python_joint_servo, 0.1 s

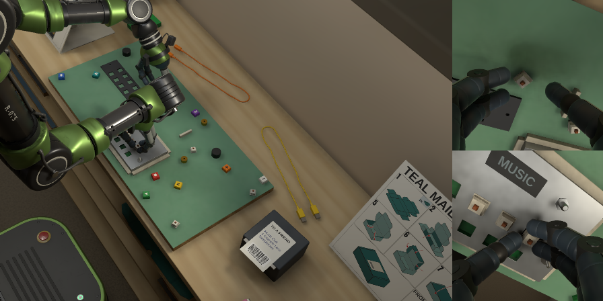R joints -11 2 81 35 -103 64, 414 -94 53, -1 0 -100, 64 -77 -1, 6, tips 0 -14 145, 12 8 146, -12 11 146. L joints -10 18 62 40 -66 102, 572 67 56, 0 0 -100, 25 -97 0, 33, tips 0 26 145, 12 -24 147, -12 -24 147. Torso joints 804. Base. Camera -6 -851 1215, 42 42 -80, 80 -60 10
right.servo_j([-0.190, 0.036, 1.421, 0.618, -1.800, 1.111])
right.gripper.move(0.006)
right.move_thumb(0.000, -0.014, 0.145)
right.move_index(0.012, 0.008, 0.146)
right.move_middle(-0.012, 0.011, 0.146)
left.servo_j([-0.180, 0.307, 1.081, 0.691, -1.151, 1.786])
left.gripper.move(0.033)
left.move_thumb(0.000, 0.026, 0.145)
left.move_index(0.012, -0.024, 0.147)
left.move_middle(-0.012, -0.024, 0.147)
torso.move(0.804)
base.move(0.000, 0.000, 0.000)

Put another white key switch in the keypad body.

right.servo_j([-0.190, 0.036, 1.420, 0.618, -1.798, 1.109])
right.gripper.move(0.000)
right.move_thumb(0.000, -0.011, 0.143)
right.move_index(0.012, 0.005, 0.145)
right.move_middle(-0.012, 0.008, 0.145)
left.servo_j([-0.182, 0.311, 1.058, 0.696, -1.136, 1.774])
left.gripper.move(0.027)
left.move_thumb(0.000, 0.022, 0.145)
left.move_index(0.012, -0.019, 0.147)
left.move_middle(-0.012, -0.019, 0.147)
